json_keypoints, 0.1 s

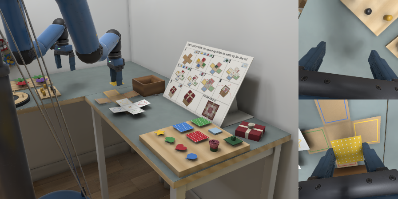R 470 69 83, 0 -1 -100, 25 97 -1, 60. L 361 373 128, 0 0 -100, -25 97 0, 94. Base. Camera -368 -1041 533, 64 67 -37, 71 -70 -3
{"right": {"points": [470.0, 70.1, 203.2, 460.3, 30.6, 83.5, 480.3, 107.6, 82.9]}, "left": {"points": [361.1, 373.3, 248.3, 346.4, 428.3, 128.3, 375.3, 318.0, 128.3]}, "base": [0.0, 0.0, 0.000]}

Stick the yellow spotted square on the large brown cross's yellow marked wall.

{"right": {"points": [471.8, 116.2, 193.9, 462.4, 78.3, 73.9, 481.9, 153.8, 73.9]}, "left": {"points": [361.1, 373.3, 248.3, 346.4, 428.2, 128.2, 375.2, 317.9, 128.3]}, "base": [0.1, 0.0, 0.000]}
